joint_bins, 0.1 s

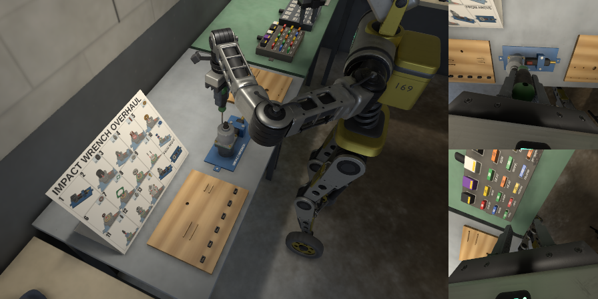R joints 103 93 -100 115 -90 93 -107, 329 -430 190, 0 0 -100, -77 -64 0, 46. L joints 98 57 -88 104 -84 97 -143, 438 265 245, 1 0 -100, -18 -98 0, 32. Torso joints 482. Base. Camera 126 927 911, 26 -56 -79, -91 -42 0

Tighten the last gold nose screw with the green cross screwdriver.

128 128 128 128 128 128 128 106 128 128 128 128 128 128 128 0 128 128 128 128
